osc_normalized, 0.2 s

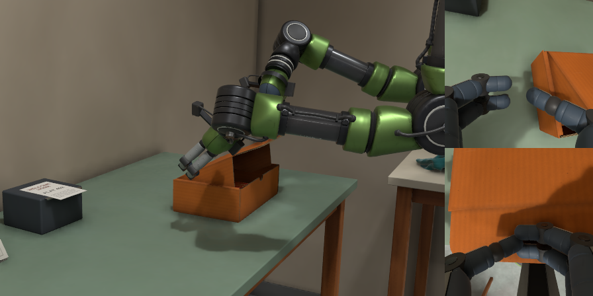R 477 37 168, 8 14 -99, 4 -99 -14, 0, tips 0 -4 129, 12 4 130, -12 4 130. L 554 225 131, 67 -22 -71, -13 -98 17, 16, tips 0 17 129, 12 -16 131, -12 -16 131. Base. Camera -36 1316 455, 42 -88 -22, -90 -44 3

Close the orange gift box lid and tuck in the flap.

[-0.065, -0.002, -0.122, -0.002, -0.024, 0.000, 1.00, 0.000, 0.000, 0.000, 0.000, 0.000, 0.000, 0.000, 0.000, 0.000, 0.159, -0.268, 0.014, -0.006, 0.177, -0.001, 0.75, 0.000, 0.000, 0.000, 0.000, 0.000, 0.000, 0.000, 0.000, 0.000, 0.000, 0.000, 0.000]
